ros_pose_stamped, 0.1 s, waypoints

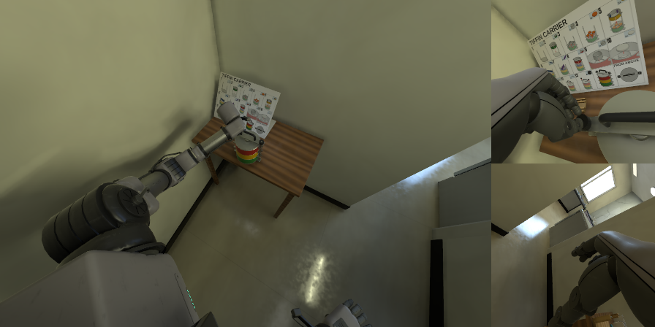R 362 -267 156, 25 -40 -88, 96 2 27, 96, tips 15 -12 123, 26 105 124, 5 106 125, -16 106 122, -40 102 103. L 494 587 224, 0 0 -100, -54 -84 0, 4, tips 15 -37 123, 21 -56 125, 5 -56 124, -11 -40 65, -27 -37 59. Base. Head 55 60. Camera 198 55 883, 28 41 -87, 82 -57 0
right_pose: {position: {x: 0.3618, y: -0.2669, z: 0.1557}, orientation: {x: 0.699, y: 0.671, z: -0.049, w: 0.241}}
right_gripper: {position: 0.0960}
right_thumb: {thumb_x: 0.0150, thumb_y: -0.0121, thumb_z: 0.1231}
right_index: {index_x: 0.0259, index_y: 0.1054, index_z: 0.1244}
right_middle: {middle_x: 0.0050, middle_y: 0.1063, middle_z: 0.1253}
right_ring: {ring_x: -0.0161, ring_y: 0.1062, ring_z: 0.1217}
right_little: {little_x: -0.0397, little_y: 0.1020, little_z: 0.1032}
left_pose: {position: {x: 0.4935, y: 0.5866, z: 0.2235}, orientation: {x: -0.960, y: 0.279, z: -0.001, w: 0.000}}
left_gripper: {position: 0.0038}
left_thumb: {thumb_x: 0.0151, thumb_y: -0.0373, thumb_z: 0.1233}
left_index: {index_x: 0.0212, index_y: -0.0560, index_z: 0.1246}
left_middle: {middle_x: 0.0050, middle_y: -0.0562, middle_z: 0.1242}
left_ring: {ring_x: -0.0113, ring_y: -0.0402, ring_z: 0.0654}
left_little: {little_x: -0.0270, little_y: -0.0373, little_z: 0.0588}
base: {forward: 0.0000, left: 0.0000, turn_left: 0.000}
head: {pan: 0.967, tilt: 1.049}

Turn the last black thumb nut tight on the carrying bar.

right_pose: {position: {x: 0.3617, y: -0.2669, z: 0.1562}, orientation: {x: 0.699, y: 0.671, z: -0.049, w: 0.241}}
right_thumb: {thumb_x: 0.0150, thumb_y: -0.0120, thumb_z: 0.1231}
left_pose: {position: {x: 0.4934, y: 0.5866, z: 0.2219}, orientation: {x: -0.959, y: 0.283, z: -0.001, w: 0.000}}
left_gripper: {position: 0.0058}
left_thumb: {thumb_x: 0.0149, thumb_y: -0.0360, thumb_z: 0.1244}
left_index: {index_x: 0.0214, index_y: -0.0569, index_z: 0.1256}
left_middle: {middle_x: 0.0050, middle_y: -0.0568, middle_z: 0.1252}
left_ring: {ring_x: -0.0113, ring_y: -0.0402, ring_z: 0.0667}
left_little: {little_x: -0.0270, little_y: -0.0373, little_z: 0.0600}
base: {forward: 0.0001, left: 0.0009, turn_left: 0.001}
head: {pan: 0.963, tilt: 1.049}
